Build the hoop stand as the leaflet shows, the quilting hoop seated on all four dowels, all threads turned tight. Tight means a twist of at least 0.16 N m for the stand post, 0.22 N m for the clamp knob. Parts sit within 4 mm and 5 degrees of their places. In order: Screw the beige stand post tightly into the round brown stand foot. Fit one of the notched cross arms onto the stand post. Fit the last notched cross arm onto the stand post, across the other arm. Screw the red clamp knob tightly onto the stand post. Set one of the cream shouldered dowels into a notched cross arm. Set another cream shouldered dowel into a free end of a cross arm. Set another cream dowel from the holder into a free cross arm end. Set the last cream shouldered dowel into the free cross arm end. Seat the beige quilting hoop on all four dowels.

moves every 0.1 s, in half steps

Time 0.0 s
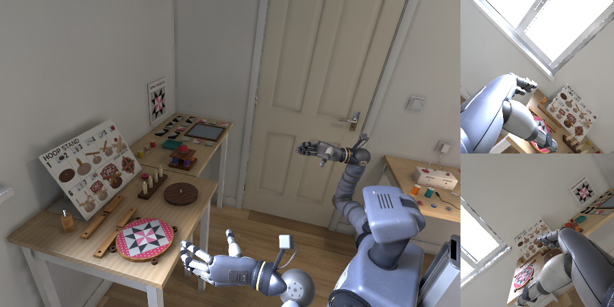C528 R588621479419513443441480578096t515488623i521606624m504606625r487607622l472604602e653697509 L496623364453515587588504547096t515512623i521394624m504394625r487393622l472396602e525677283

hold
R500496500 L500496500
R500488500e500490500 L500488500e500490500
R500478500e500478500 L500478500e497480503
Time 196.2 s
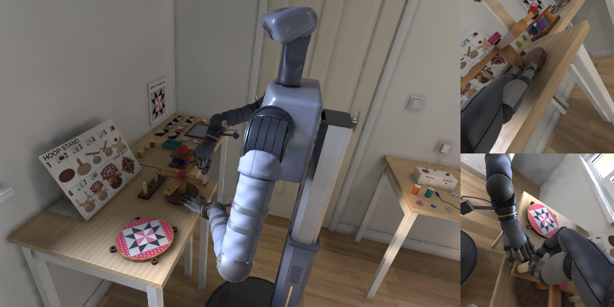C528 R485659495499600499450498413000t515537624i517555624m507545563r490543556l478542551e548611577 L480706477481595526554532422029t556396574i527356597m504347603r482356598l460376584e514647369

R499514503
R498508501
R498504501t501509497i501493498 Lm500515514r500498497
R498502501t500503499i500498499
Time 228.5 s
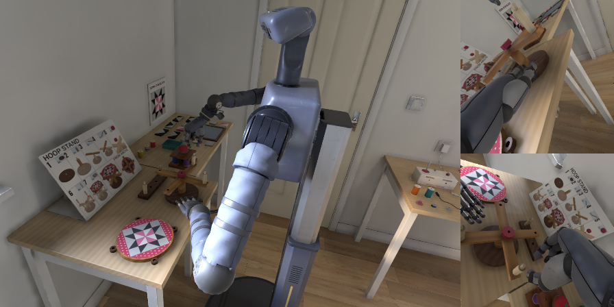C528 R468646530500600500413500450013t515527624i515567625m507543574r490540566l479539560e557594584 L477697461491596526533528410028t556396574i526356597m504350606r482356599l460376584e501634351

R502500499500460500500
R501500497500460500500
R501500497500462500500 Lr500498497
R499500498500462500500 Lr500498497
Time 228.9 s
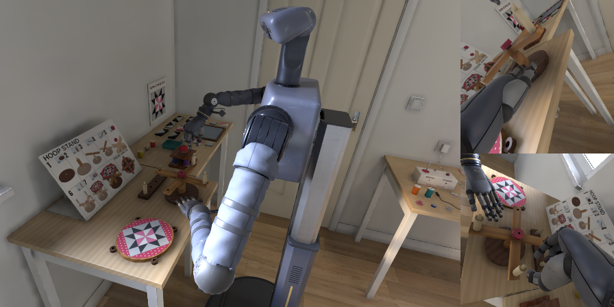C528 R469646530500600500431500428013t515527624i515567625m507543574r490540566l479539560e554595584 L477697461491596526533528410028t556396574i526356597m504350606r482355598l460376584e501634351

R501502497500460500500
R501500497500460500500 Lr500498498
R501500497500462500500
R502500499500462500500 Lr500498497
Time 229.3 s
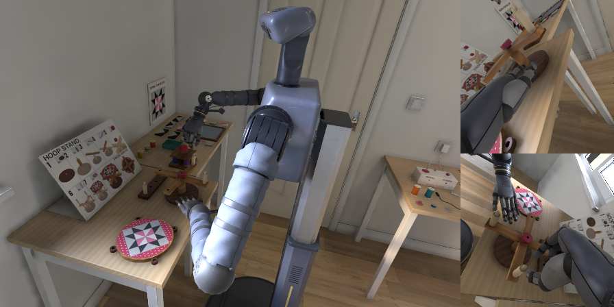C528 R469646529500600500454500411013t515527624i515567625m507543574r490540566l479539560e550598583 L477697461491596526533528410028t556396574i526356597m504350606r483354597l460376584e501634351

R502500499500462500500
R501500497500460500500 Lr500501500
R501502497500460500500 Lr500502502
R501502497500462500500e466506491
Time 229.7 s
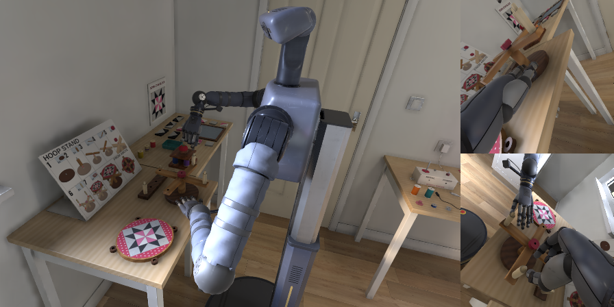C528 R469646529500600500482500402013t515527624i515567625m507543574r490540566l479539560e544601581 L477697461491596526533528410028t556396574i526356597m504350606r483355597l460376584e501634351

R499500498502462499500 Lr500500501
R499498498502462499500
R501500497500462500500
R501500497500462500500 Lr500500499
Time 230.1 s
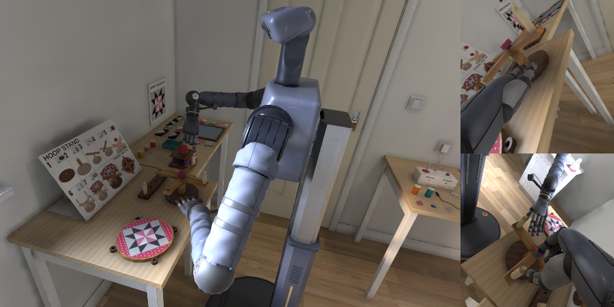C528 R469646528500600500510500400013t515527624i515567625m507543574r490540566l479539560e536602579 L477697461491596526533528410028t556396574i526356597m504350606r483355597l460376584e501634351

R501500497500464500500 Lr500501500
R501500497500478500500
hold
hold
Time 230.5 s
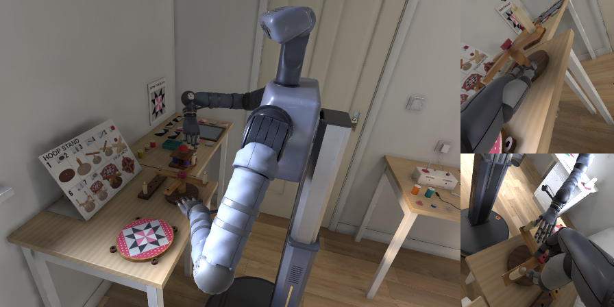C528 R469646528499600500527500404013t515527624i515567625m507543574r490540566l479539560e532603578 L477697461491596526533528410028t556396574i526356597m504350606r483356598l460376584e501634351

R500518504t500502500i500497500 L495510518
R498534505i500496499m500500499l500500499 L488522533
R498540505i500497500m499500500l500501500 L484528544
R498534505t500502500i500497500 L485528541
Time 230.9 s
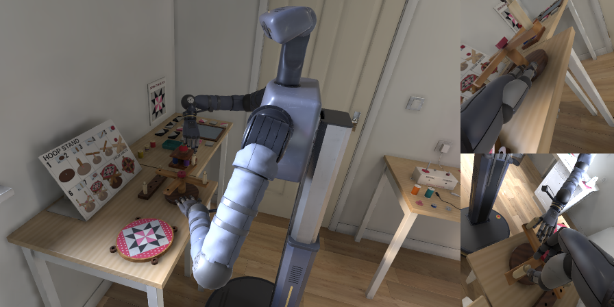C528 R469652529500600500526500404010t515529624i515564625m506543574r490540566l479539559e533605577 L475701467491596526533528410028t556396574i526356597m504350606r483356597l460376584e500637357

R499528503t501506499i501494499m500500497r500500497l500501498 L489526531
R500522500t500501500i500498500m500501500r499500500l500499500 L495520518
R500512500i500502500m500500501r500500501l500499501 L499518507m500501500
Rt499497501m500500502 L500520500m500498497
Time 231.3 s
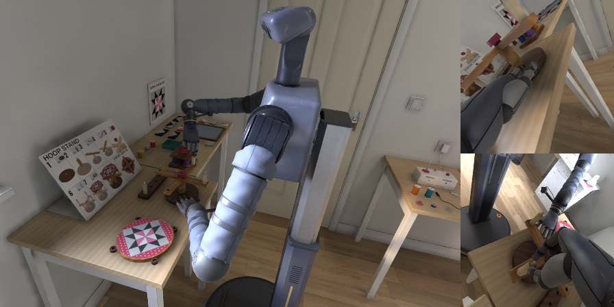C528 R469657529500600500526500403006t515532624i516561625m506544573r490540565l479539559e533607576 L473705471490596527533528410029t556396574i526356597m504348604r483356597l460376584e499640362

L499522498m500498497
L499524498
Lm500500499
L501514497
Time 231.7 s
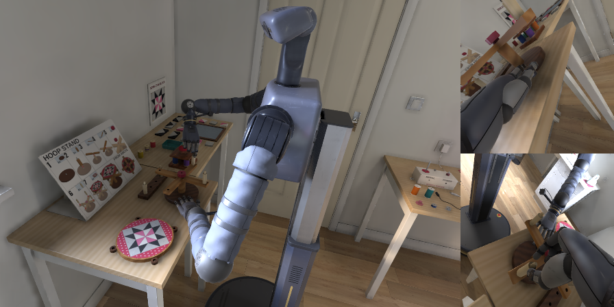C528 R469657529499600500526500403009t515529624i516563625m506544574r490540566l478539560e533607576 L473707472489595529532531411031t556396574i526355595m504344599r483354596l460376584e501641363

Li500502502m501501500
Lm501501500
Li501503503m501502500r500502503
Lm501501500
